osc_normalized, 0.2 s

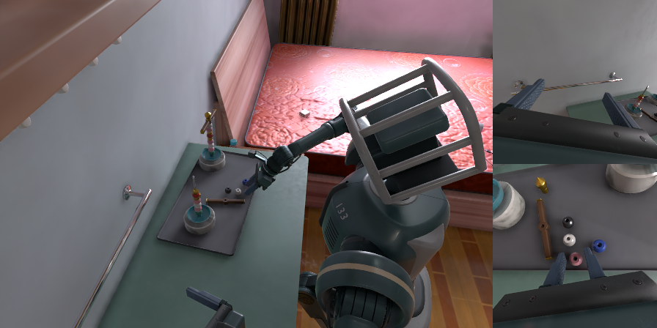R 459 -261 811, 56 17 -81, 27 -96 -1, 35. L 367 394 1157, 98 -16 -14, -19 -97 -16, 110. Base. Camera 151 594 1769, 26 -69 -68, -94 -34 0

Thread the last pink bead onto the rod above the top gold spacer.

[-0.003, 0.000, -0.049, 0.000, 0.000, 0.000, 0.36, 0.000, 0.000, 0.000, 0.000, 0.000, 0.000, -1.00, 0.000, 0.000, 0.000]
